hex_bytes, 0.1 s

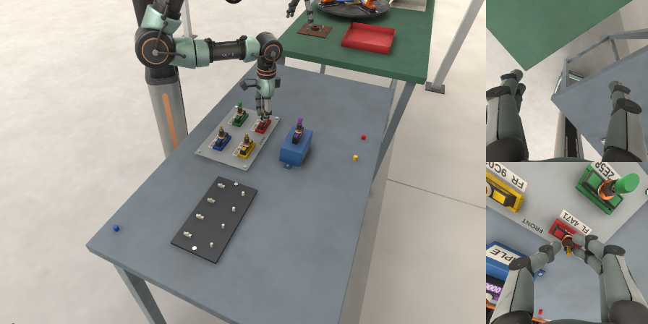R 69 626 867, -1 100 0, -20 0 98, 16, tips 0 -17 146, 12 16 146, -12 16 146. L 253 518 1434, 0 100 0, 51 0 -86, 126, tips 0 75 145, 12 -74 147, -12 -74 147. Base. Camera 1512, 0 70 71, 100 0 0

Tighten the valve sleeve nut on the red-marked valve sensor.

7F8804805810803551DE7800800800800800800800800800800800800800800800000800800800800800800800800800800800800
